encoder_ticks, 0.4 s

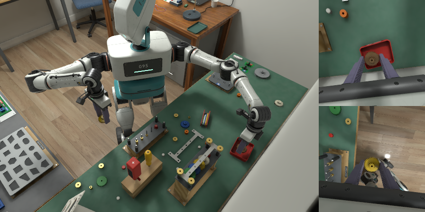R joints 111 59 -82 120 113 -106 -57, 350 -242 147, 0 0 -100, -84 -54 0, 49. L joints 102 34 -103 40 -79 93 -142, 613 394 58, 0 0 -100, -55 83 0, 49. Torso joints 222. Base. Camera 1072 -152 1029, -63 17 -76, 24 97 2
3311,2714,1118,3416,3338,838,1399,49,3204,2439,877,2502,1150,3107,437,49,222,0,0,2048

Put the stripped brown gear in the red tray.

3311,2714,1118,3416,3338,838,1399,40,3188,2488,872,2563,1144,3077,536,40,222,0,0,2048
